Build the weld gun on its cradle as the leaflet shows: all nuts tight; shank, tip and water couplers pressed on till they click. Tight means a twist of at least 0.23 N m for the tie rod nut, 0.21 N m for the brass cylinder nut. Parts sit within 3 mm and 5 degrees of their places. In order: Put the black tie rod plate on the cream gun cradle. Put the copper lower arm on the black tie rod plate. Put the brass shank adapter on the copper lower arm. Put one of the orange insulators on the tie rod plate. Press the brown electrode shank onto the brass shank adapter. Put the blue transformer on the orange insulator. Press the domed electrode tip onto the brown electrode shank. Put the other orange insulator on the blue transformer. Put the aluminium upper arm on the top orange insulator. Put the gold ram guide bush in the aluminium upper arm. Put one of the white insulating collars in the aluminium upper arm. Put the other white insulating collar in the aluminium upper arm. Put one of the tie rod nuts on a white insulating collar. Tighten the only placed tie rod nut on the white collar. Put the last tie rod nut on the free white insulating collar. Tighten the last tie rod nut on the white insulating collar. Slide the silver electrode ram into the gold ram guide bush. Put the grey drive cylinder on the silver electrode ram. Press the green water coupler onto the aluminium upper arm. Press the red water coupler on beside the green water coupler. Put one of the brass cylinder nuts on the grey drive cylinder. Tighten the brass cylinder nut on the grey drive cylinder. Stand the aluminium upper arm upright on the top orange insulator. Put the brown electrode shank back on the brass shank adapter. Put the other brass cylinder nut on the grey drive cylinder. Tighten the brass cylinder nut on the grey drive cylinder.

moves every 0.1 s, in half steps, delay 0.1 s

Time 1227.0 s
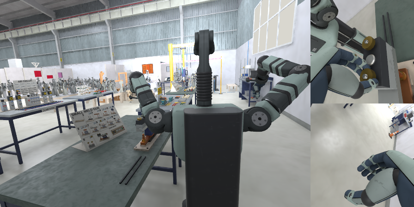C511 R669550519500600500534500594040t512513604i518566605m504566605r490567602e663512431 L476574525500600499472501596019t518476604i520445606m504445604r492466551e474507481

L496498498
L495498497
L493500496t494471487r500499498
hold
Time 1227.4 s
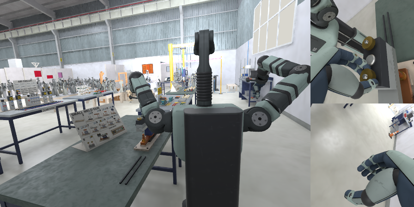C511 R669551519500600500534500594040t512513604i518566605m504566605r490567602e663512431 L476574525500600499471501596019t517476604i521445606m505444605r492465549e474508481

L493500496
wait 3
Lt494471487i497517494m500514494r500499499
L493500496
L493500496501504498500
L493500496500514500500
